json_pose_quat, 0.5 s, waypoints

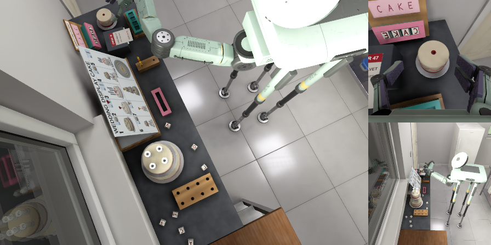R 772 -475 100, 73 -2 -68, -3 -100 0, 102. Base. Camera 610 451 1287, -5 -21 -98, -97 25 0
{"arm": {"position": [0.772, -0.475, 0.100], "rotation": [0.006, 0.917, -0.012, 0.398], "gripper": 0.102}, "base": [0.000, 0.000, 0.000]}

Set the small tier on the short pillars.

{"arm": {"position": [0.815, -0.485, 0.067], "rotation": [0.079, 0.900, -0.180, 0.389]}}
